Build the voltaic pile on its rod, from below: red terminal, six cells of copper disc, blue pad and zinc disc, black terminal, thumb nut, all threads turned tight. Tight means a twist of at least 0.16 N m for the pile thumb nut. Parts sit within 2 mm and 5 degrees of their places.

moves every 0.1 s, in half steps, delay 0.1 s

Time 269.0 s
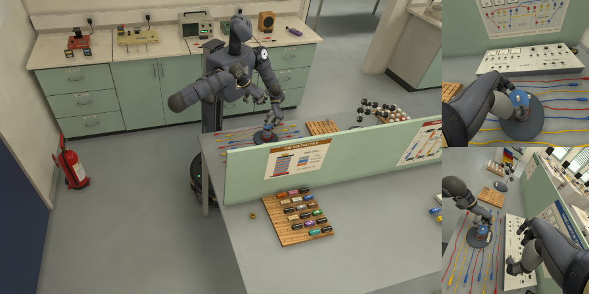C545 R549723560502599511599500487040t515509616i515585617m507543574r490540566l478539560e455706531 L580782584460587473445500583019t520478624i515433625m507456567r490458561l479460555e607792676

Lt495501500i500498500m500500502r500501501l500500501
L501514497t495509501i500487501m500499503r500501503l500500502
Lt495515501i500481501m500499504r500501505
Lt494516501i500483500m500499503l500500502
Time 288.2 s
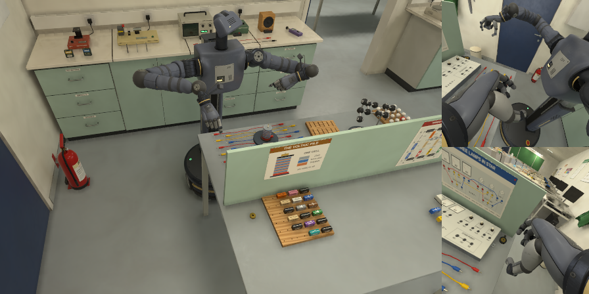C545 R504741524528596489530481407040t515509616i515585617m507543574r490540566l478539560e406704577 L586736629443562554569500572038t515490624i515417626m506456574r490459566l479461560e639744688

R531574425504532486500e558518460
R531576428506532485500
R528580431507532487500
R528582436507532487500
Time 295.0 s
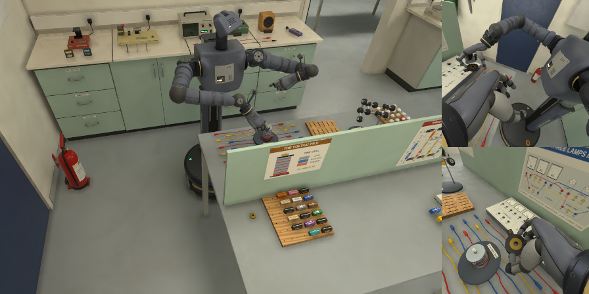C545 R566766564531590530568500427030t516516608i516578609m507545564r490541558l479542552e454713559 L586736629443562554569500572038t515490624i515417626m506456574r490459566l479461560e639744688

R534540557501466497500e537520500
R518540529499478498500
R505536509500490500500
R498522501
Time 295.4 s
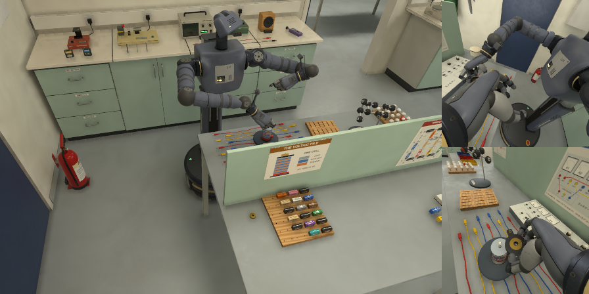C545 R573774577524590536583500444030t516516608i516578609m507545564r490541558l479542552e463717559 L586736629443562554569500572038t515490624i515417626m506456574r490459566l479461560e639744688

hold
hold
hold
hold
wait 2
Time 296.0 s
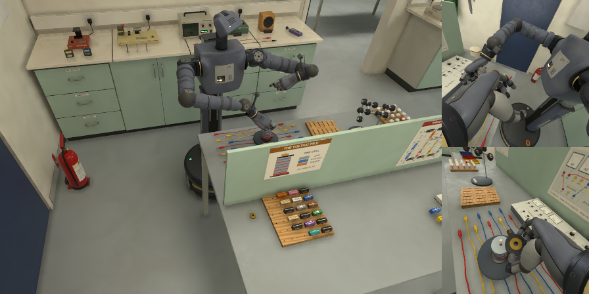C545 R573777577524590536584500445030t516516608i516578609m507545564r490541558l479542552e463718559 L586736629443562554569500572038t515490624i515417626m506456574r490459566l479461560e639744688

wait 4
R505500509
R511498519
R517498530
R520500535
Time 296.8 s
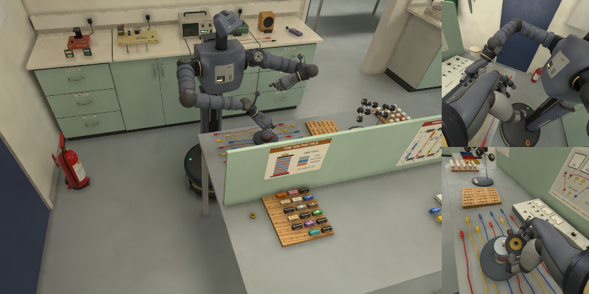C545 R575777580524590537584500445030t516516608i516578609m507545564r490541558l479542552e464719559 L586736629443562554569500572038t515490624i515417626m506456574r490459566l479461560e639744688

R518500531
R515500523
R509502511
R505508502
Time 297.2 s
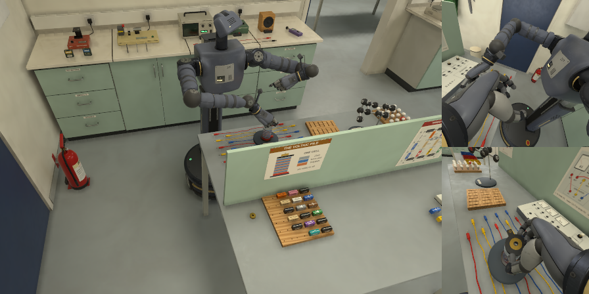C545 R578777586524590537584500445030t516516608i516578609m507545564r490541558l479542552e469719560 L586736629443562554569500572038t515490624i515417626m506456574r490459566l479461560e639744688

R503510496
R503512496
Ri501496498r499501499
R500504500
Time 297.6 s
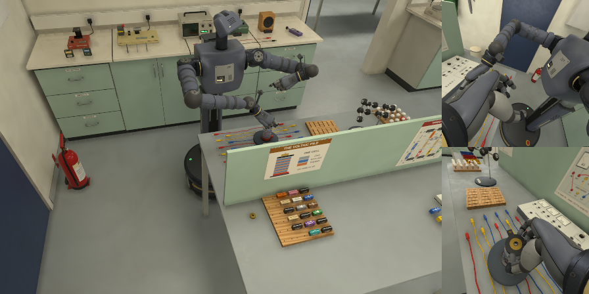C545 R579779585524590537584500445030t516516608i516578609m507545564r490541558l479542552e470721560 L586736629443562554569500572038t515490624i515417626m506456574r490459566l479461560e639744688

hold
hold
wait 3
R500502500
R500504500
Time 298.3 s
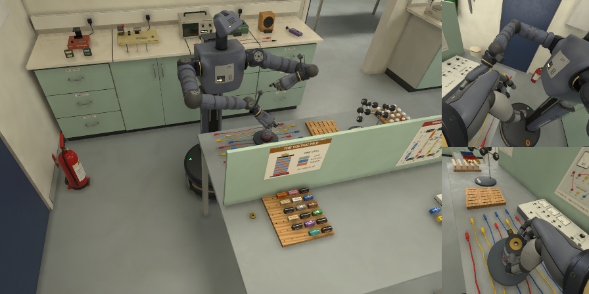C545 R579780585524590536584500445030t516516608i516578608m507545564r490542557l478542552e470721560 L586736629443562554569500572038t515490624i515417626m506456574r490459566l479461560e639744688

hold
hold
hold
hold
hold
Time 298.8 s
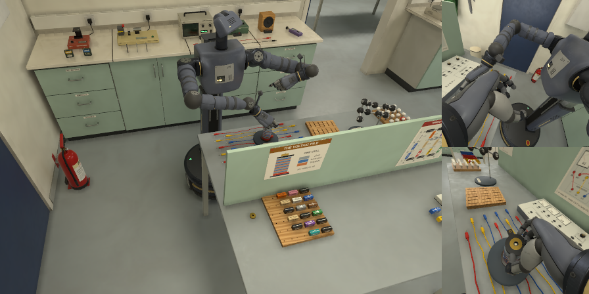C545 R579780585524590536584500445030t516516608i516578608m507545564r490542557l478542552e470721560 L586736629443562554569500572038t515490624i515417626m506456574r490459566l479461560e639744688

R500506500
R500514500
R500518500
R500518500t500503500i500497500
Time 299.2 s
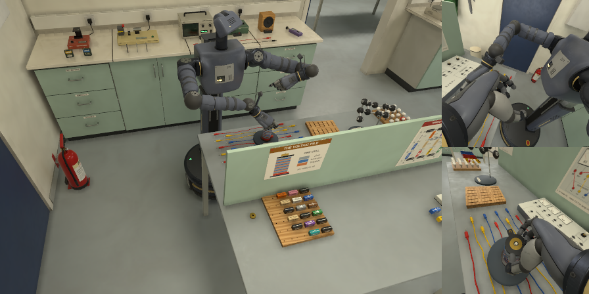C545 R579782585524590537584500445030t516516608i516578608m507545564r490542557l478542552e470722560 L586736629443562554569500572038t515490624i515417626m506456574r490459566l479461560e639744688

R500512500t500501500i500499500
R500508500t500499501i500501500
Rt500498503i500502502
Rt499497505i499503505
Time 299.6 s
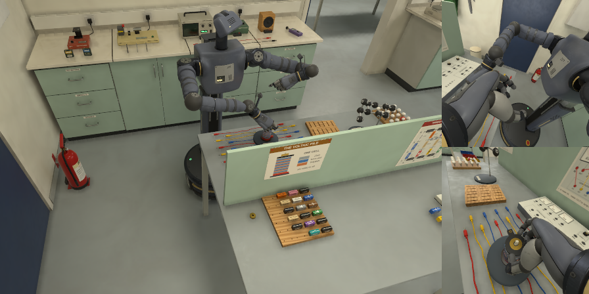C545 R579785585524590536584500445032t516515608i516579608m507545564r490542557l478542552e471724560 L586736629443562554569500572038t515490624i515417626m506456574r490459566l479461560e639744688

Rt499496507i499504507
Rt499496506i499504507m500499504r500499504l500500502
Rt500498502i500503504m500500506l501498505
R498498501t500498501m500500506l500499504 L500498500
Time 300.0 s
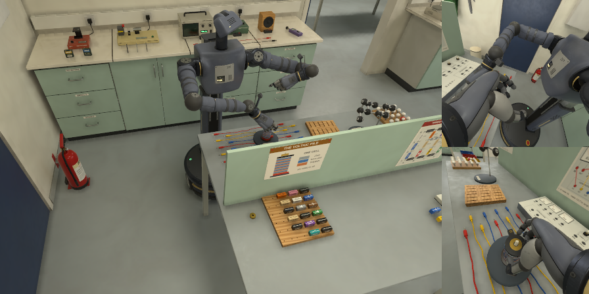C545 R579785585524590536584500445039t515510616i515584616m507544566r490541559l478542553e471724560 L586736629443562554569500572038t515490624i515417626m506456574r490459566l479461560e639744688

R498484501m500500506r501498504 L503486496499496498500
R500464500l500500502 L509472492500490496500
R497436499m500499503r500499503 L514452485500480491500
R488414500498498501500 L519438480499472487500
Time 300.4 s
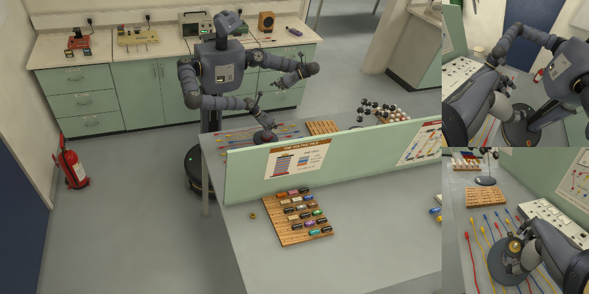C545 R579779585524590536583500445040t515509616i515585617m507544573r491539564l478540557e470722560 L587732627442563551565498576038t515490624i515417626m506456574r490459566l479461560e639743688

R464408497499494503500r500500502l500500501 L519436476498468485500
R441416494500492504500r500501502 L516442475498466485500
R423426490500494504500e425450501 L512450473498466485500
R413434492500494504500l500499501e418458505 L509458472498466485500
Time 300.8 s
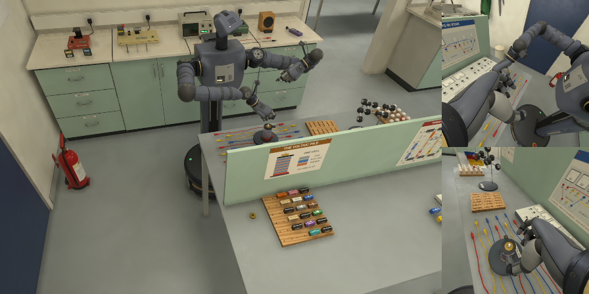C545 R570761584521591537585501448040t515509616i515585617m507543574r490540566l478540558e463711560 L591719622439571536545493589038t515490624i515417626m506456574r490459566l479461560e641737685

R409440494498496505500e411466509 L510466474497466486500
R408444492498496505500e411474513 L509474475497466486500
R408446492 L509482475497466483500
R406446491497498504500 L506488474498468485500
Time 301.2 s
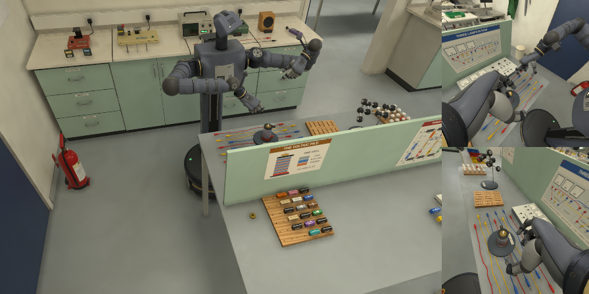C545 R551748583517592536587503450040t515509616i515585617m507543574r490540566l478539559e444703562 L594712615440578520521491597038t515490624i515417626m506456574r490459566l479461560e642732683

R404448492496498505500 L506494474498468485500
R404450492496500505500 L507500475498466485500
R404452492496500505500e410496539 L507506480498466485500
R401454491495500503500e414498546 L508508482498466485500
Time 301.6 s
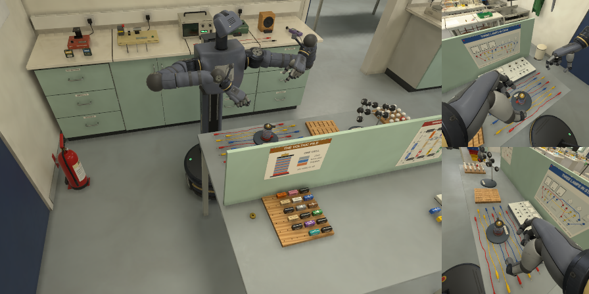C545 R530737581515593533586503450040t515509616i515585617m507543574r490540566l478539559e424701567 L595712609446584505495491599038t515490624i515417626m506456574r490459566l479461560e642729682

R401454491495500503500 L512512484498466485500
R401456491493502504500 L513516486498466485500
R400458490493504504500 L516520491500466484500
R400460490491504505500 L520520495500466484500
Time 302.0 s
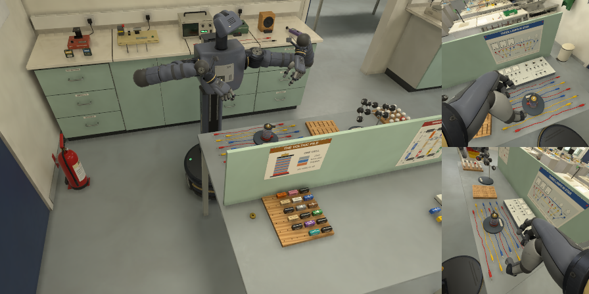C545 R509728579514595528586502449040t515509616i515585617m507543574r490540566l478539559e406702578 L598715605456590492470494595038t515490624i515417626m506456574r490459566l479461560e642727683

R401464491490506506500 L525518500500468484500
R406470491490506506500 L527516503498470485500
R427482493490506503500 L524512505499478489500
R453494494492506502500 L516508505501486493500
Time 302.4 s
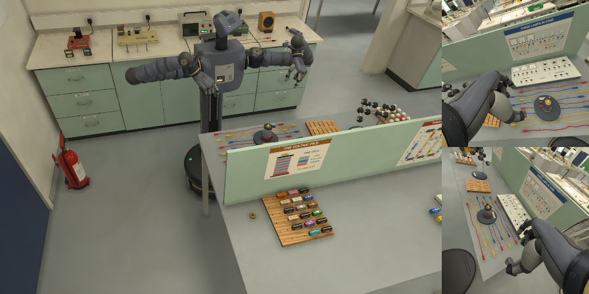C545 R489721577513597520583500445040t515509616i515585617m507543574r490540566l478539559e392707590 L604719605469594482448499585038t515490624i515417626m506456574r490459566l479461560e642725685

R479500496495504503500 L511506503500492496500
L504502500
R501500497
hold
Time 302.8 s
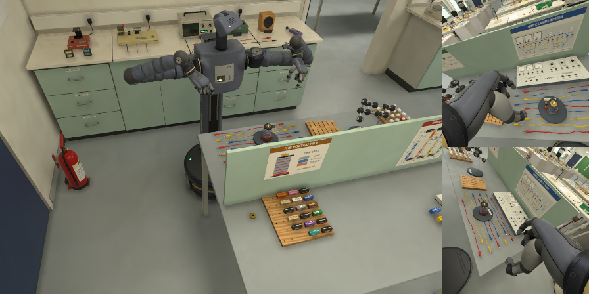C545 R485720576512598516582499443040t515509616i515585617m507543574r490540566l478539559e388710594 L606720605473594481444501583038t515490624i515417626m506456574r490459566l479461560e642725687

hold
B500500497
L500500500 B499500492
B499500485
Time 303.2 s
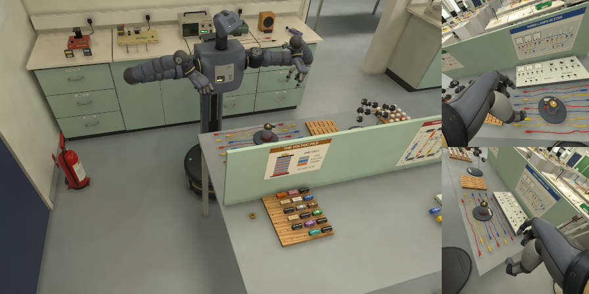C545 R484720576512598516582500443040t515509616i515585617m507543574r490540566l478539559e388709594 L605720605473594481444501583038t515490624i515417626m506456574r490459566l479461560e642725687

B499500479
B498500473
R497500499 B497500467
B497500461
